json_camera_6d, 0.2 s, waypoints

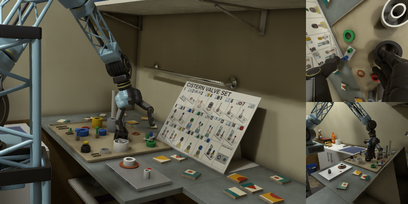R -66 106 1408, 29 93 22, -95 30 -4, 104, tips 0 -62 176, 30 64 178, 0 65 178, -30 61 178. Base. Camera 447, 6 -98 -19
{"arm": {"position": [-0.066, 0.106, 1.408], "rotation": [0.103, 0.198, -0.975, -0.952, 0.304, -0.039], "gripper": 0.104, "thumb": [0.000, -0.062, 0.176], "index": [0.030, 0.064, 0.178], "middle": [0.000, 0.065, 0.178], "ring": [-0.030, 0.061, 0.178]}, "base": [0.000, 0.000, 0.000]}

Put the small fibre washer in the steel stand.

{"arm": {"position": [-0.065, 0.103, 1.407], "rotation": [0.103, 0.193, -0.976, -0.937, 0.349, -0.030], "gripper": 0.112, "thumb": [0.000, -0.067, 0.176], "index": [0.030, 0.067, 0.178], "middle": [0.000, 0.068, 0.178], "ring": [-0.030, 0.064, 0.178]}, "base": [0.000, 0.000, 0.000]}
